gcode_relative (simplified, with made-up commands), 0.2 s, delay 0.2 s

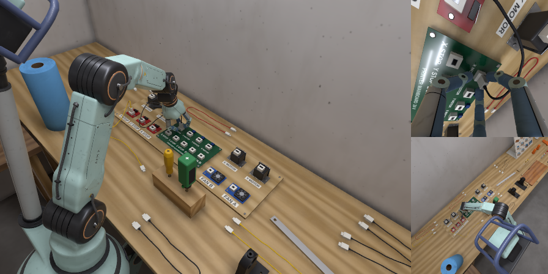R 489 159 906, 29 -1 -96, 96 1 29, 29, tips 0 -22 147, 19 12 146, -20 11 147. Base. Camera -105 -507 1679, 55 48 -69, 68 -73 4

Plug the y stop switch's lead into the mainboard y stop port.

G91 G1 X-3.3 Y-0.1 Z33.8
